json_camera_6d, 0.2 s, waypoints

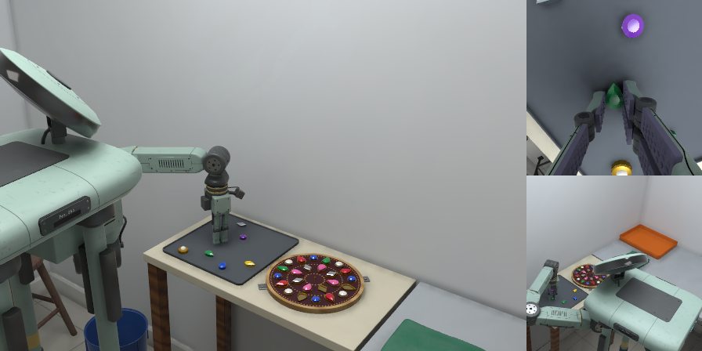R -137 181 1776, -1 91 41, 45 37 -81, 19. Base. Camera 913, 2 -91 -41
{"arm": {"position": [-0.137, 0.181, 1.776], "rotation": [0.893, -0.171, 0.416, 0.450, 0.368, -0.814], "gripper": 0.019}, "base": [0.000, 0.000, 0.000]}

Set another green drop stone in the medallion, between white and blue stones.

{"arm": {"position": [-0.137, 0.168, 1.770], "rotation": [0.893, -0.172, 0.416, 0.450, 0.368, -0.814], "gripper": 0.016}, "base": [0.000, 0.000, 0.000]}
